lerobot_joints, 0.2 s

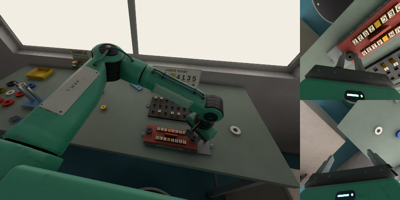R joints 100 90 -82 110 -84 107 -124, 428 -548 231, -1 -1 -100, 58 81 -1, 110. L joints 96 -3 -105 100 93 -74 51, 417 -144 51, 0 0 -100, 77 63 0, 27. Torso joints 618. Base. Camera 133 11 560, 69 12 -72, 17 -99 0
{"right_j1.pos": 99.9, "right_j2.pos": 90.3, "right_j3.pos": -82.2, "right_j4.pos": 109.8, "right_j5.pos": -84.2, "right_j6.pos": 106.9, "right_j7.pos": -123.9, "right_grip.pos": 100, "left_j1.pos": 95.9, "left_j2.pos": -3.1, "left_j3.pos": -105.3, "left_j4.pos": 99.8, "left_j5.pos": 93.4, "left_j6.pos": -73.8, "left_j7.pos": 51.0, "left_grip.pos": 25, "t1.pos": 617.9, "forward.pos": 0.0, "left.pos": 0.0, "turn_left.pos": 0.0}

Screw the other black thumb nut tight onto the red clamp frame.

{"right_j1.pos": 99.9, "right_j2.pos": 90.3, "right_j3.pos": -82.2, "right_j4.pos": 109.8, "right_j5.pos": -84.2, "right_j6.pos": 106.8, "right_j7.pos": -124.0, "right_grip.pos": 100, "left_j1.pos": 95.2, "left_j2.pos": -3.0, "left_j3.pos": -104.7, "left_j4.pos": 99.9, "left_j5.pos": 92.1, "left_j6.pos": -74.3, "left_j7.pos": 24.9, "left_grip.pos": 22, "t1.pos": 618.1, "forward.pos": 0.0, "left.pos": -0.1, "turn_left.pos": 0.0}
